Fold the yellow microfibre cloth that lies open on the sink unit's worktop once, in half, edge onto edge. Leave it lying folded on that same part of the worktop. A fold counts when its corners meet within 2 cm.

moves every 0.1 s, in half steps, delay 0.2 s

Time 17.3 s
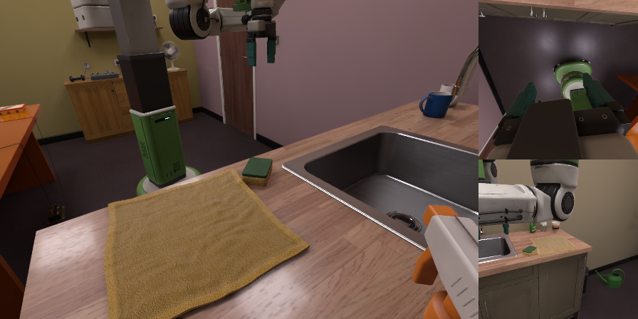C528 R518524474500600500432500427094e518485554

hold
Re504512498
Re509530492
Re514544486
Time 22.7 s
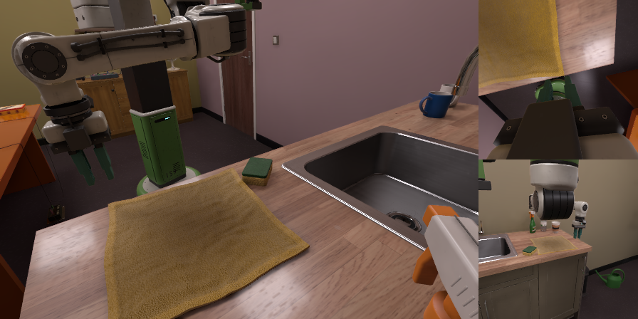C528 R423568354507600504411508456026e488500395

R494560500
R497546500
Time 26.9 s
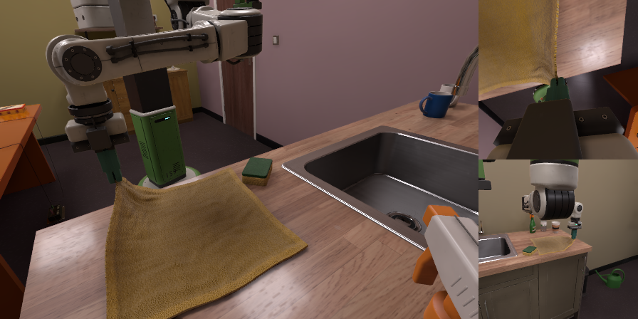C528 R431565355500600500410500456002e500499400

R527462496e520470507
R543448499
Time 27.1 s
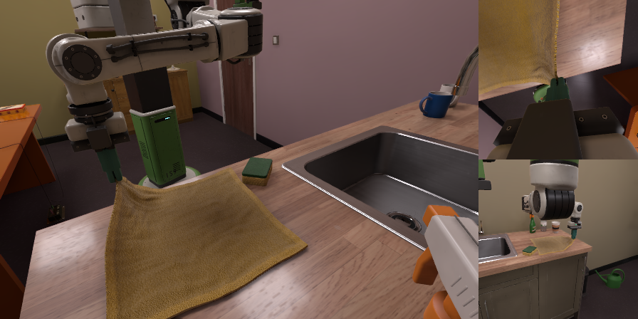C528 R431564355500600500410500456002e500499400

R562448511
R583456523499500502500
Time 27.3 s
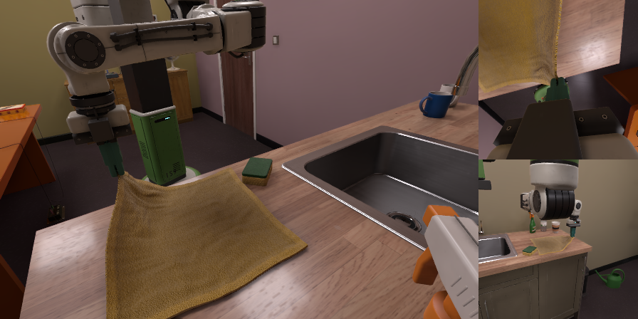C528 R436558355500600500410500456002e504494401

R593476542498500506500
R593490558493500515500e605510589
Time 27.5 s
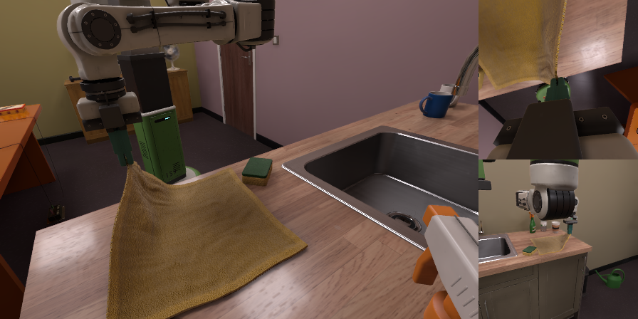C528 R444553357500600500410500456002e511492405

R584504568490500521500e610522609
R578514575489500525500e606544629
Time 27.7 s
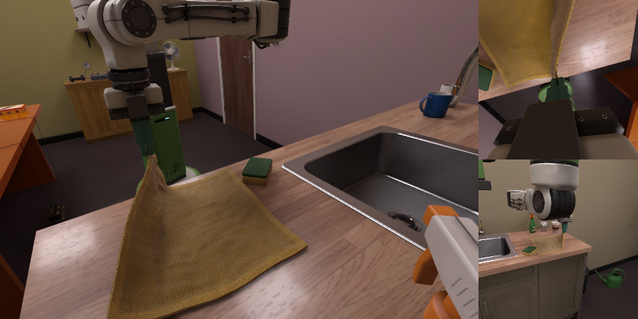C528 R454552363495600497411495456002e522493414

R574526573489500528500e592560642
R571532571487500528500e575566650
